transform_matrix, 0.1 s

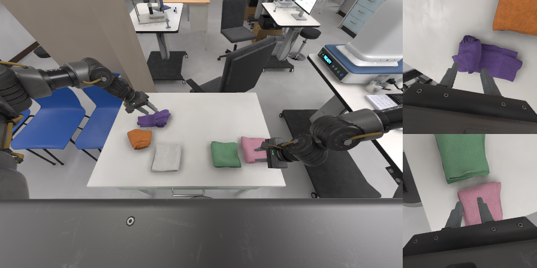R 358 -251 883, 31 31 -90, 94 0 33, 34. L 612 272 887, 13 -41 -90, 1 91 -41, 51. Base. Camera 119 0 1435, 53 0 -85, 0 -100 0
right matrix: -0.100 0.944 0.314 0.358 0.952 -0.001 0.305 -0.251 0.288 0.330 -0.899 0.883; gripper: 0.034
left matrix: -0.992 0.011 0.126 0.612 -0.042 0.911 -0.410 0.272 -0.119 -0.412 -0.903 0.887; gripper: 0.051
base: 0.000 0.000 0.000

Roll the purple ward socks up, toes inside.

right matrix: -0.100 0.944 0.314 0.358 0.952 -0.001 0.306 -0.251 0.289 0.330 -0.899 0.883
left matrix: -0.992 0.011 0.126 0.612 -0.023 0.964 -0.264 0.257 -0.125 -0.265 -0.956 0.888; gripper: 0.055
